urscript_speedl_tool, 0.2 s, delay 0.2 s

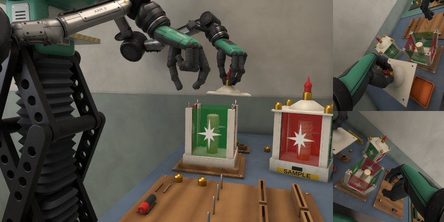R 50 17 625, 7 100 -3, 94 -7 -32, 25, tips 15 26 124, 24 67 125, 6 67 125, -10 41 66, -22 40 59. L 195 11 843, -1 100 0, -58 0 82, 12, tips 15 -33 124, 23 -60 125, 6 -60 126, -10 -42 56, -22 -42 51. Base. Camera 1028, 0 13 99, 100 0 0

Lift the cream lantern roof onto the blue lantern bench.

speedl(in_tool([0.109, -0.001, 0.028, 0.00, 0.00, 0.00]), a=5) # right
rq_move(188) # right
set_thumb([0.000, 0.000, 0.000]) # right
set_index([0.000, 0.000, 0.000]) # right
set_middle([0.000, 0.000, 0.000]) # right
set_ring([0.000, 0.000, 0.000]) # right
set_little([0.000, 0.000, 0.000]) # right
speedl(in_tool([-0.197, -0.098, 0.151, -0.01, 0.00, -0.66]), a=5) # left
rq_move(255) # left
set_thumb([0.000, 0.000, 0.000]) # left
set_index([0.000, 0.000, 0.000]) # left
set_middle([0.000, 0.000, 0.000]) # left
set_ring([0.000, 0.000, 0.000]) # left
set_little([0.000, 0.000, 0.000]) # left
set_base([0.000, 0.000, 0.00])
